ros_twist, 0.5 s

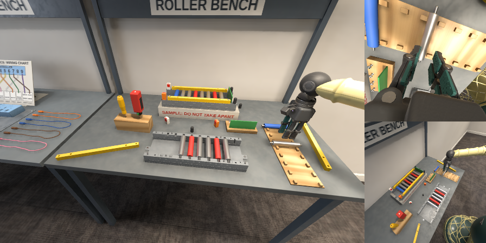R 744 -316 94, -1 0 -100, -99 -15 1, 28. Base. Camera 134 20 543, 77 20 -61, 25 -97 0

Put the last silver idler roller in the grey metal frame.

twist: {linear: {x: 0.009, y: -0.028, z: -0.029}, angular: {x: 0.00, y: 0.00, z: -0.01}}
gripper: {position: 0.028}
cmd_vel: {linear: {x: 0.000, y: 0.000}, angular: {z: 0.000}}
